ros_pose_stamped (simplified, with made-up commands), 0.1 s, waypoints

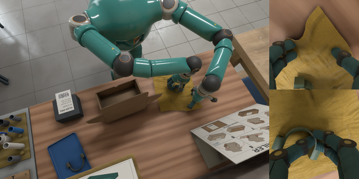R 470 145 800, 1 -17 -98, -50 -86 15, 0, tips 0 -6 144, 12 5 147, -12 6 146. L 574 214 797, 0 0 -100, 63 -77 0, 60, tips 0 39 146, 12 -38 146, -12 -38 146. Base. Camera 715 -179 1646, -33 13 -93, 33 94 1
right_pose: {position: {x: 0.4697, y: 0.1453, z: 0.8004}, orientation: {x: 0.963, y: -0.255, z: 0.027, w: 0.084}}
right_gripper: {position: 0.0000}
right_thumb: {thumb_x: 0.0000, thumb_y: -0.0061, thumb_z: 0.1438}
right_index: {index_x: 0.0115, index_y: 0.0054, index_z: 0.1465}
right_middle: {middle_x: -0.0115, middle_y: 0.0063, middle_z: 0.1459}
left_pose: {position: {x: 0.5743, y: 0.2143, z: 0.7970}, orientation: {x: 0.941, y: 0.337, z: -0.002, w: 0.000}}
left_gripper: {position: 0.0597}
left_thumb: {thumb_x: 0.0000, thumb_y: 0.0388, thumb_z: 0.1455}
left_index: {index_x: 0.0115, index_y: -0.0379, index_z: 0.1463}
left_middle: {middle_x: -0.0115, middle_y: -0.0380, middle_z: 0.1462}
base: {forward: 0.0000, left: 0.0000, turn_left: 0.000}

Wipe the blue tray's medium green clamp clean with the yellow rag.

right_pose: {position: {x: 0.4389, y: 0.1227, z: 0.7964}, orientation: {x: 0.963, y: -0.255, z: 0.029, w: 0.082}}
right_thumb: {thumb_x: 0.0000, thumb_y: 0.0069, thumb_z: 0.1368}
right_index: {index_x: 0.0115, index_y: -0.0066, index_z: 0.1405}
right_middle: {middle_x: -0.0115, middle_y: -0.0047, middle_z: 0.1399}
left_pose: {position: {x: 0.5752, y: 0.2155, z: 0.7851}, orientation: {x: 0.941, y: 0.339, z: -0.004, w: 0.003}}
left_gripper: {position: 0.0602}
left_thumb: {thumb_x: 0.0000, thumb_y: 0.0398, thumb_z: 0.1454}
left_index: {index_x: 0.0115, index_y: -0.0385, index_z: 0.1467}
left_middle: {middle_x: -0.0115, middle_y: -0.0390, middle_z: 0.1466}
base: {forward: -0.0005, left: 0.0001, turn_left: 0.000}
